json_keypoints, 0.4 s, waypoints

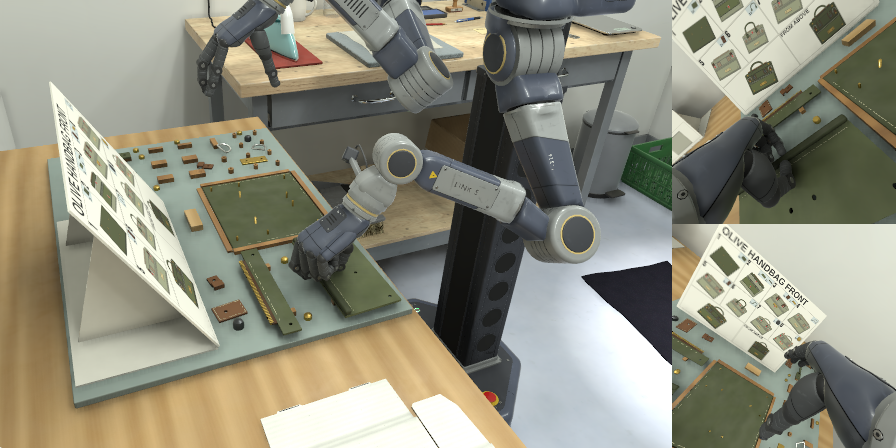R 483 -8 265, 0 0 -100, 100 0 0, 96, tips 15 -12 123, 21 106 124, 4 106 125, -13 107 122, -28 104 102. L 441 250 22, 0 0 -100, -100 0 0, 1, tips 18 -34 106, 19 -57 108, 6 -43 67, -10 -39 60, -21 -39 54. Base. Camera 758 961 640, -36 -75 -55, -91 41 4
{"right": {"points": [482.9, -7.8, 385.1, 424.6, -8.2, 265.2, 540.6, -8.2, 264.9], "thumb": [14.9, -12.0, 123.1], "index": [21.1, 105.6, 124.2], "middle": [3.9, 106.3, 125.3], "ring": [-12.5, 106.7, 121.6], "little": [-28.1, 104.3, 102.2]}, "left": {"points": [440.6, 249.7, 142.2, 430.0, 249.8, 22.3, 451.2, 249.8, 22.2], "thumb": [18.2, -34.1, 106.0], "index": [19.0, -57.1, 107.7], "middle": [6.3, -43.5, 67.1], "ring": [-9.5, -39.5, 59.6], "little": [-20.8, -39.3, 53.9]}, "base": [0.0, 0.0, 0.000]}

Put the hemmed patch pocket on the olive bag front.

{"right": {"points": [482.8, -7.9, 385.1, 424.5, -8.4, 265.3, 540.5, -8.4, 265.0]}, "left": {"points": [440.3, 249.4, 149.6, 430.1, 249.6, 29.6, 450.1, 249.6, 29.6], "thumb": [18.2, -38.9, 103.8], "index": [20.0, -51.1, 104.7], "middle": [6.3, -44.0, 63.9], "ring": [-10.0, -40.8, 56.9], "little": [-20.7, -39.3, 52.3]}}
